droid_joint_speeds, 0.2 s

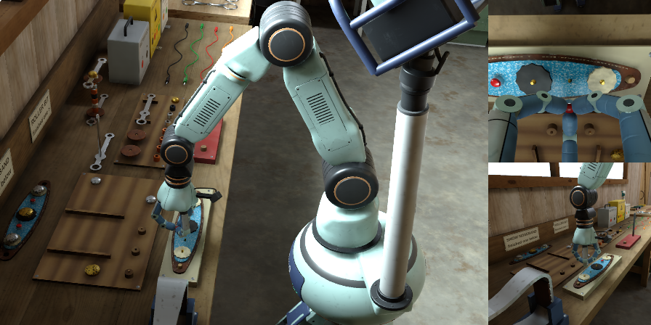R joints 6 15 127 2 30 -58, 356 -43 55, 0 0 -100, 64 77 0, 8, tips 0 -12 132, 10 6 132, -10 6 132. Torso joints 273. Base. Camera 379 1095 1090, -12 -80 -59, -99 9 8

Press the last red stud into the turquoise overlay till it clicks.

[-0.01, -0.02, 0.18, 0.00, -0.16, 0.00, 1.00, 0.000, 0.000, 0.000, 0.000, 0.000, 0.000, 0.000, 0.000, 0.000, 0.000, 0.000, 0.000, 0.00]
